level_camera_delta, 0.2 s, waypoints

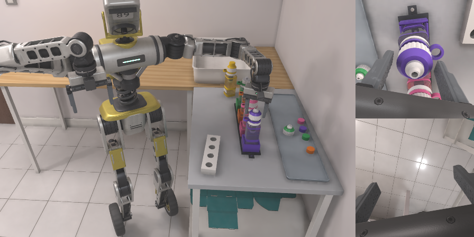R -292 538 843, 0 100 0, 92 0 40, 110. L 310 710 1030, 0 100 0, -91 0 40, 62. Base. Camera 903, -1 58 81, 100 2 0

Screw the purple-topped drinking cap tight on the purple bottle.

R500500500 L500500500500453500500 B500500500
